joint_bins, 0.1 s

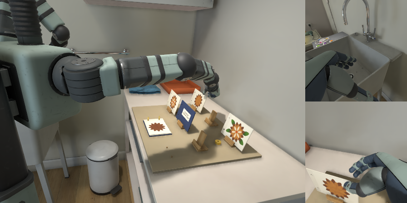R joints 98 37 52 45 18 -14 10, 751 -358 136, 45 62 -64, 67 -71 -22, 20, tips 12 23 104, 20 55 105, 5 56 106, -8 33 55. L joints 166 12 16 144 71 -14 124, 349 397 264, 53 35 -77, 55 -83 0, 81, tips 13 10 103, 18 -89 104, 3 -89 105, -11 -90 102. Torso joints 705. Base. Camera -233 -599 472, 79 48 -38, 53 -85 4

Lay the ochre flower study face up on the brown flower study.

125 129 128 130 125 131 128 39 128 130 128 128 126 128 128 126 128 128 128 128 128 128 128 128 128 128 128 255 128 128 128 128 128 128 128 128 128 128 128 128 128 128 128 128
